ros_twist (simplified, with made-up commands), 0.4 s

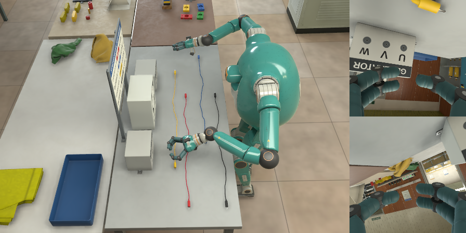R 514 -418 983, 94 -15 -31, 25 91 32, 24, tips 0 -22 130, 12 20 130, -12 20 130. L 490 446 963, 89 20 -40, -26 96 -10, 23, tips 0 21 129, 12 -20 130, -12 -20 130. Base. Camera 351 1496 2385, 6 -67 -74, -100 -5 -4

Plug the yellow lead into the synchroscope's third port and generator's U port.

right_twist: {linear: {x: -0.006, y: 0.080, z: -0.087}, angular: {x: 0.74, y: 0.73, z: -0.60}}
right_gripper: {position: 0.025}
right_thumb: {thumb_x: 0.000, thumb_y: 0.000, thumb_z: 0.000}
right_index: {index_x: 0.000, index_y: 0.000, index_z: 0.000}
right_middle: {middle_x: 0.000, middle_y: 0.000, middle_z: 0.000}
left_twist: {linear: {x: -0.016, y: 0.022, z: -0.069}, angular: {x: -0.79, y: 0.62, z: 0.82}}
left_gripper: {position: 0.024}
left_thumb: {thumb_x: 0.000, thumb_y: 0.000, thumb_z: 0.000}
left_index: {index_x: 0.000, index_y: 0.000, index_z: 0.000}
left_middle: {middle_x: 0.000, middle_y: 0.000, middle_z: 0.000}
cmd_vel: {linear: {x: 0.000, y: 0.000}, angular: {z: 0.000}}
